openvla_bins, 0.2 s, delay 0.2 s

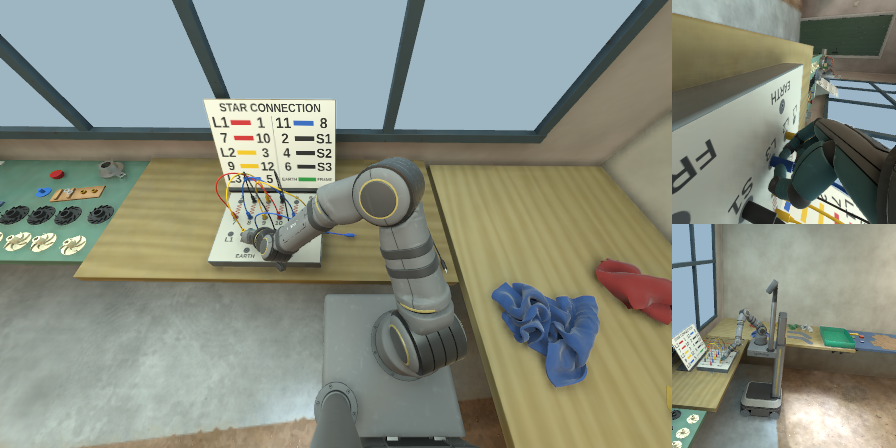R -243 25 717, 1 -23 97, -100 -2 1, 2, tips 13 27 90, 15 46 93, 6 37 53. Base. Head 0 57. Camera 664, 0 -54 -84

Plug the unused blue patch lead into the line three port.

128 126 126 128 128 128 0 128 128 128 128 128 128 128 128 128 128 128 128 128 128
